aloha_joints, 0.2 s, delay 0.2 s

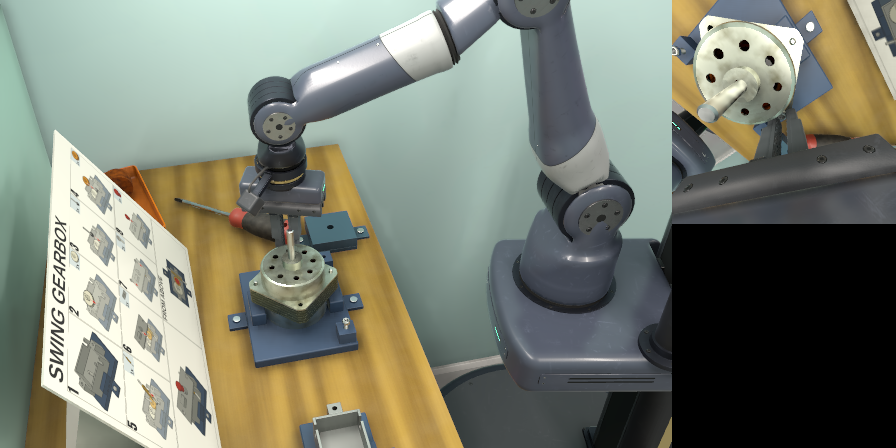R joints -9 28 83 0 69 -74, 500 66 84, -1 -1 -100, 99 -13 -1, 10. Torso joints 419. Base. Camera 417 885 791, 1 -77 -63, -100 0 -1
[-0.151, 0.489, 1.454, -0.006, 1.207, -1.284, 0.09, 0.419, 0.000, 0.000, 0.000]

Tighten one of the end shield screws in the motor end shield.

[-0.151, 0.492, 1.449, -0.005, 1.205, -1.719, 0.12, 0.419, 0.000, 0.000, 0.000]
